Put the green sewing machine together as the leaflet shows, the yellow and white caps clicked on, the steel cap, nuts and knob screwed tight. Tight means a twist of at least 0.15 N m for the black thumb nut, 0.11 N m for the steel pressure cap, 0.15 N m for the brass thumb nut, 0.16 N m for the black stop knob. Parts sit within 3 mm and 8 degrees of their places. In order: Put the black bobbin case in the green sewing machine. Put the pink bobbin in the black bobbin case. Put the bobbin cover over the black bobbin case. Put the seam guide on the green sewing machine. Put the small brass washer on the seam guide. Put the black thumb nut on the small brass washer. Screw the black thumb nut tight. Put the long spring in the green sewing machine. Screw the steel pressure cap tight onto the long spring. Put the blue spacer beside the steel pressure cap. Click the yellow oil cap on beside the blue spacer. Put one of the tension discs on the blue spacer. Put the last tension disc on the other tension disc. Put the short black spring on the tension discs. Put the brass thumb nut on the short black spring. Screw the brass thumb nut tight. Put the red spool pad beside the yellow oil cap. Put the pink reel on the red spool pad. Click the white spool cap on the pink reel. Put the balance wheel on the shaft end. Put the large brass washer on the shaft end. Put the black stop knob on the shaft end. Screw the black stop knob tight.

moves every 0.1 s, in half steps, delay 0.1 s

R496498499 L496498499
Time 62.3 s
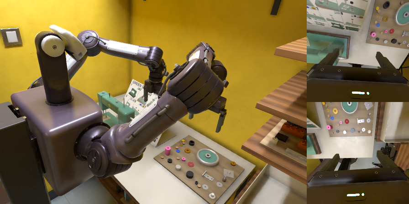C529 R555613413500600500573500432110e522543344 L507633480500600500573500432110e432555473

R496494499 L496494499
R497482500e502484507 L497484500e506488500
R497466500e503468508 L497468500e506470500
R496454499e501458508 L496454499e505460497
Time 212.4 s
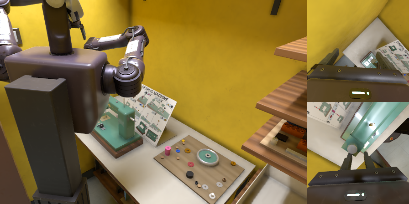C529 R423642529499600500494500400034e485550491 L384571564505592538599499489110e342519474

R544500490
R537498486
R525498476
R513498465
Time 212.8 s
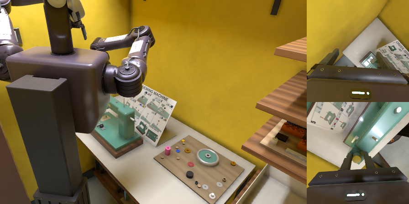C529 R432643530500600500493500400035e491549490 L386571564505592538599500489110e342518474

R500498462
R492500464
R498500477
R508500491
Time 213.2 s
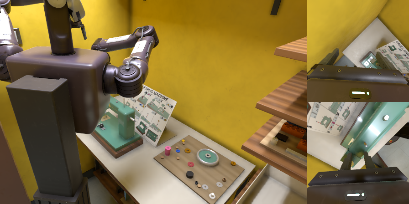C529 R433642523500600500493500400034e495549489 L385571564505592539599499489110e342518473

R512500510
R511498524
R503498528
R497498527
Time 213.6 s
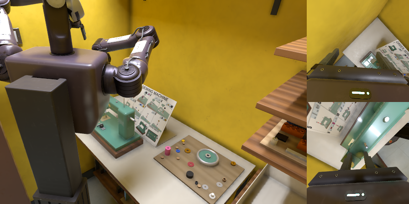C529 R435643526500600500493500400034e495549489 L385571564505592538599499489110e342519474

R487498520
R477498514
R476500508
R479500503
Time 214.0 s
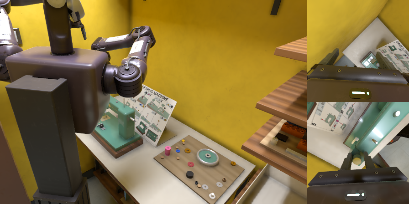C529 R432642530500600500493500400034e490550490 L385571564505592539599499489110e342519474

hold
R498498496
hold
hold
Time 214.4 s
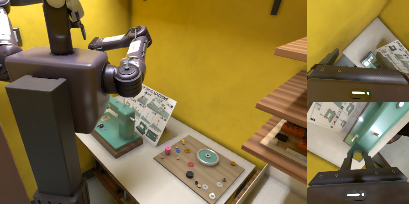C529 R429643531500600500493500400034e487550490 L385571564505592539599499489110e342519474

R502498497500500500466
hold
hold
hold
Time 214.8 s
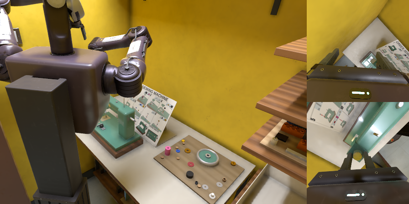C529 R429643531500600500493500400032e487550490 L385571564505592539599499489110e342519474

hold
hold
R502500497500506500500
R502500497500542500500e497502501
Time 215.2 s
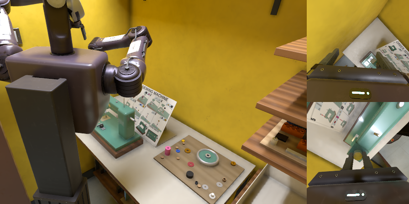C529 R429643531500600500492500400026e487550490 L385571564505592538599499489110e342519474

R502498497500584500500e497502501
R502498497500604500500e497502501
R502498497502608501500e499504502
R502498497502608501500e497500501
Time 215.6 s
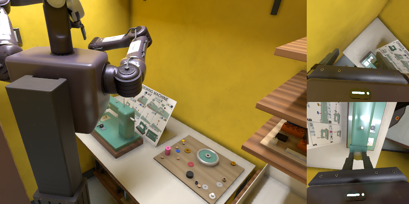C529 R429643531500600500435500424026e487550490 L385571564505592539599499489110e342519474

R502498497500608500500e496500500
R502498497500608500500e496506502
R502498497500608500500e497502501
R502498497500608500500e494502501
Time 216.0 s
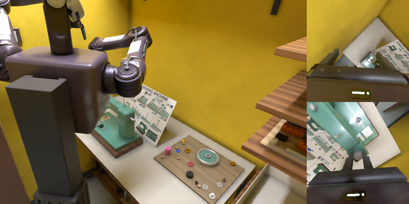C529 R429643531500600500400500496026e488550490 L385571564505592539599499489110e342519474

R502498497500608500500e494502501
R502498497500610500500e494502501
R502498497500608500500e496504502
R502498497500608500500e494500501
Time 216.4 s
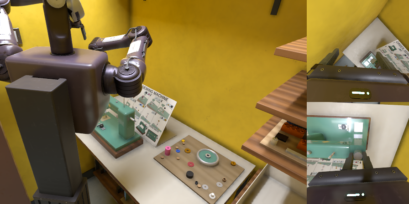C529 R429643531500600500430500571026e487550490 L385571564505592539599499489110e342519473

R502498497500608500500e494502501
R502498497500608500500e494504501
R502498497500608500500e494502501
R502498497500608500500e496504502
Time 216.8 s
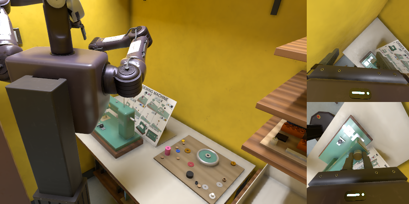C529 R429643531500600500504500600026e488550490 L385571564505592539599499489110e342519474

R502498497500610500500e494502501
R502498497500610500500e496506502
R502498497500606500500e494502501
R502498497500570500500
